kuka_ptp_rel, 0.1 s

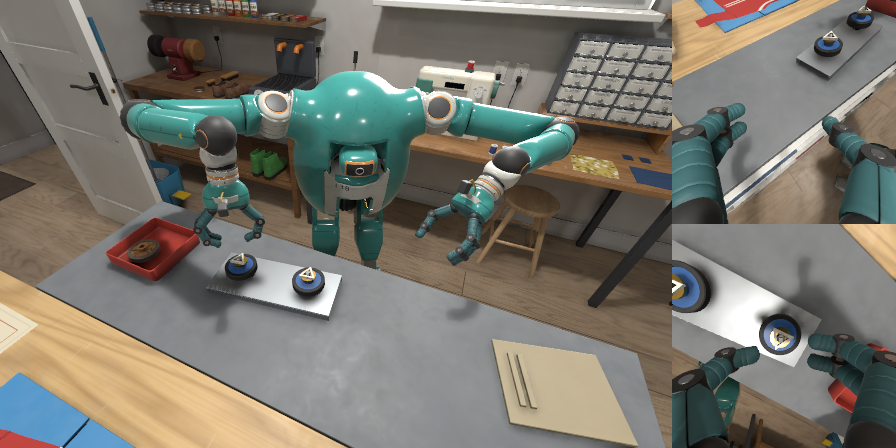R joints 78 89 -44 122 94 -93 132, 434 -312 131, 18 -3 -98, 19 -98 6, 47, tips 0 -33 130, 12 31 131, -12 31 131. L joints 58 83 -34 127 -87 43 -102, 469 138 134, 40 -68 -61, -90 -41 -13, 85, tips 0 52 146, 12 -50 147, -12 -51 147. Torso joints 446. Base. Camera 964 -127 617, -76 6 -64, 7 100 1

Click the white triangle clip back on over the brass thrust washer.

R: PTP_REL {A1 -0.68, A2 2.41, A3 1.25, A4 3.16, A5 -2.15, A6 2.60, A7 1.55}
R: GRIP(47.1)
L: PTP_REL {A1 -0.01, A2 0.03, A3 0.02, A4 0.05, A5 -0.02, A6 -0.02, A7 0.04}
L: GRIP(85.9)
